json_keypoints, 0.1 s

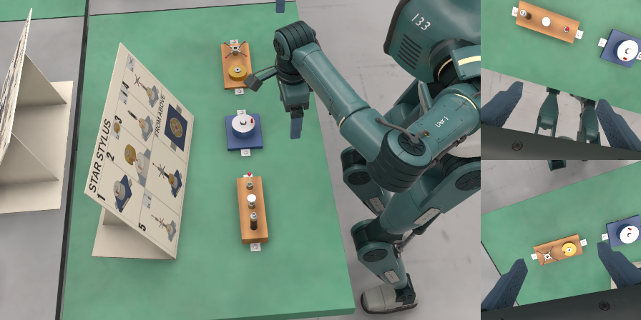R 386 -190 283, 0 0 -100, 6 100 0, 92. L 400 180 268, 0 0 -100, 10 -100 0, 96. Base. Camera 536 1061 1310, -2 -59 -80, -100 6 -2
{"right": {"points": [386.5, -190.2, 403.0, 382.9, -246.2, 283.0, 389.5, -134.4, 283.0]}, "left": {"points": [400.4, 179.8, 388.0, 406.0, 122.0, 268.2, 394.6, 237.1, 267.9]}, "base": [0.0, 0.0, 0.000]}

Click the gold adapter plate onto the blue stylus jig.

{"right": {"points": [408.9, -190.2, 359.3, 402.3, -232.7, 239.4, 414.5, -147.9, 239.2]}, "left": {"points": [421.4, 209.5, 350.8, 430.7, 170.4, 230.9, 411.6, 248.3, 230.8]}}
